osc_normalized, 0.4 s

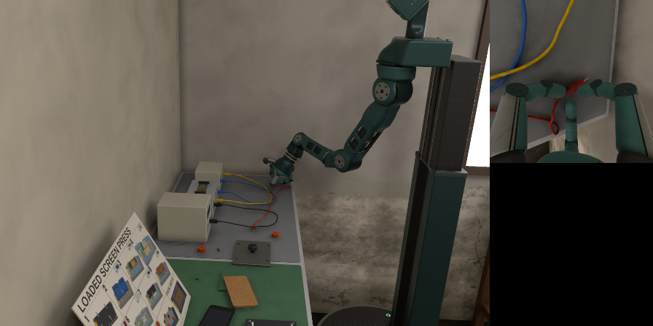R 460 -378 16, 33 -45 -83, -45 -85 28, 21, tips 0 -19 137, 17 10 137, -16 9 136. Base. Camera 489 1625 791, 5 -94 -33, -100 -6 3

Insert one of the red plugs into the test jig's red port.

[0.012, -0.016, -0.065, 0.000, 0.000, 0.000, 0.72, 0.000, 0.000, 0.000, 0.000, 0.000, 0.000, 0.000, 0.000, 0.000, 0.000, 0.000, 0.000]
